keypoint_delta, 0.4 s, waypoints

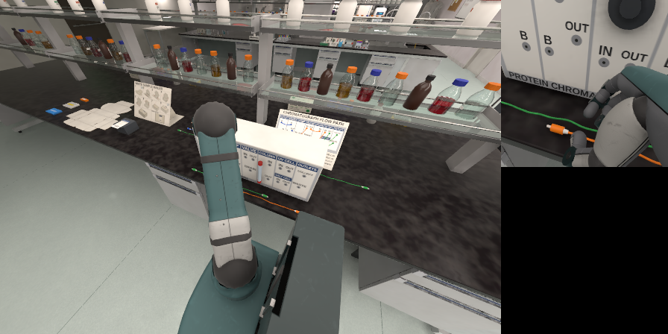R -166 709 587, -53 80 27, 46 0 89, 12, tips 17 28 107, 18 66 107, 6 43 74. Base. Head -66 46. Camera 1595, 0 72 70, 100 0 0

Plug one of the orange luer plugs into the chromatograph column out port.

R512536523500500503506500510t500500500i500500500m500501500 B500500500 E501500
